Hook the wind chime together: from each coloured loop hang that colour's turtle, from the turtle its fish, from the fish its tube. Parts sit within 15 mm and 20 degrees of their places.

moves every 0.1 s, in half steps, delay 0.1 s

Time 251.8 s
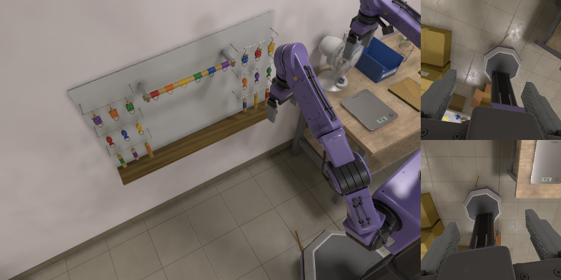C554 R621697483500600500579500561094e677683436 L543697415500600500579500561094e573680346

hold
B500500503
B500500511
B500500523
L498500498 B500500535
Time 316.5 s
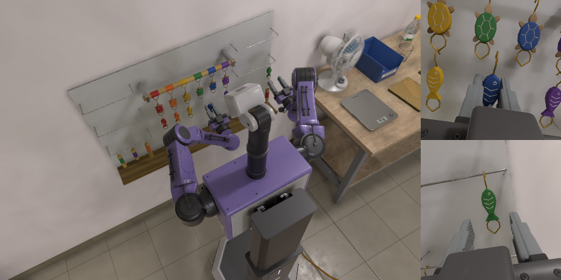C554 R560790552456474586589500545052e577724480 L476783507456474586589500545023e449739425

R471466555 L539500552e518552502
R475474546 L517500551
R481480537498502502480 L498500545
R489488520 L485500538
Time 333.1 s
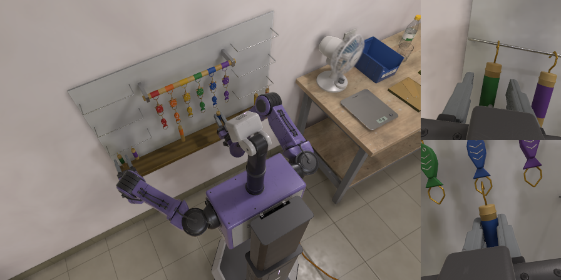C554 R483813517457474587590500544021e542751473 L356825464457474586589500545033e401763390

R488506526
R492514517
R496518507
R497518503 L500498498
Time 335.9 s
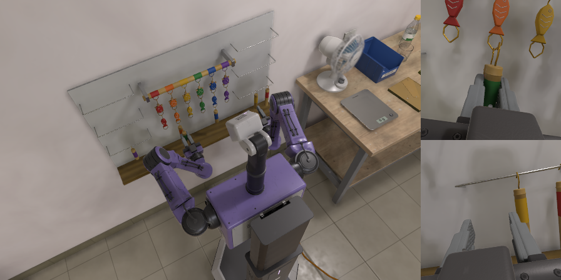C554 R535828535457474586589500545051e559759480 L442814489456474586589500545021e426759415

R546510523 L567492532
R529508515 L544494522
R517504508 L524496512
hold
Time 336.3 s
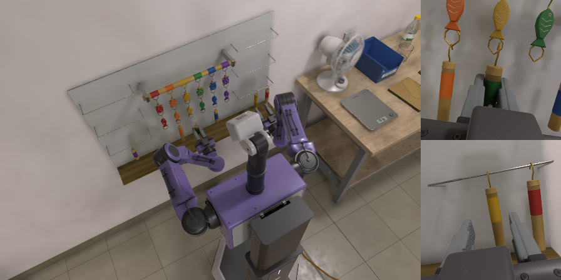C554 R544830540457474586589500545051e563761482 L456812496456474586589500545021e434762420

hold
hold
R494494509 L507500504
R489490520 L520502511
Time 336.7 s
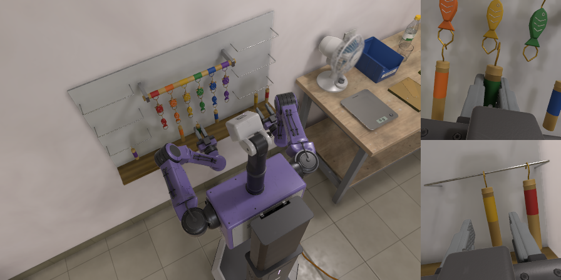C554 R545831541457474586589500545051e563762482 L457812497457474586589500545021e435763420

R481482537 L540502523
R474478550 L554502535
R471478557 L553500547
R471480557 L540502550e522536511
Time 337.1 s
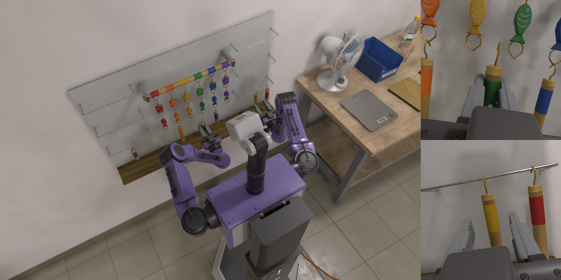C554 R542828548457474586589500545051e564760481 L464813501456474586589500545021e439765422

R477486548 L519502550
R482488535500500500479 L498502543
R489494520 L487500538
R494496507500500500486 L484500533
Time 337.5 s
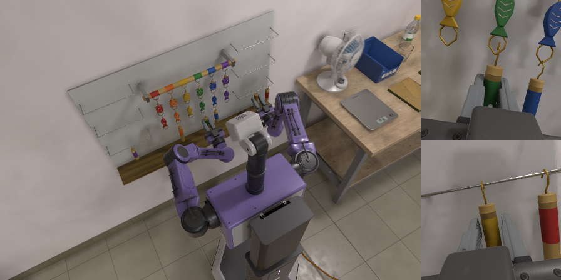C554 R538825556457474586589500545030e564760481 L467813510456474586589500545021e442771424

L486506526
L490514516
R500500500 L494518507
R500498500500500500495 L500518502
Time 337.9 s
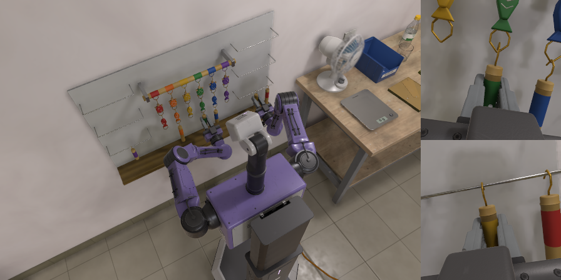C554 R537825556457474586589500545021e564760481 L465814514457474586589500545021e442773424

R500492498 L500512500
R503484495 L500508500500500500530
R507482487
R511482478e513476495 L500502498
